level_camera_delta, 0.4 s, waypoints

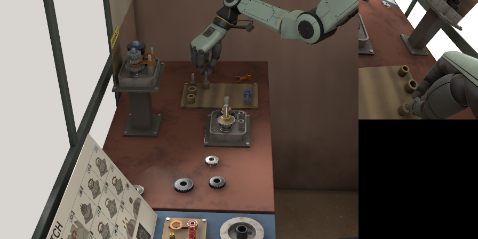R 42 1009 1818, -9 99 -6, -82 -11 -56, 0, tips 19 44 149, 22 68 150, 8 52 79, -14 50 70. Base. Camera 1079, -3 55 83, 100 5 0

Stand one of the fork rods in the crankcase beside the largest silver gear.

R517463474500499500501t503510497i502491497m500501498r500501497 B500500500
